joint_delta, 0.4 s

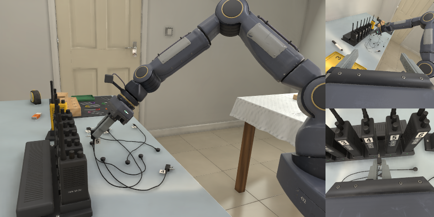R joints 35 41 12 84 21 15 115, 638 -405 97, 69 13 -71, 18 -98 0, 9. L joints -2 -19 -5 130 58 56 95, 329 92 373, 39 -86 -32, -83 -48 28, 110. Torso joints 502. Camera 621 330 400, -23 -93 -29, -97 23 5

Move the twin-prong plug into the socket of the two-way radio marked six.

R553565511327458624501491 L500500500501500500499500
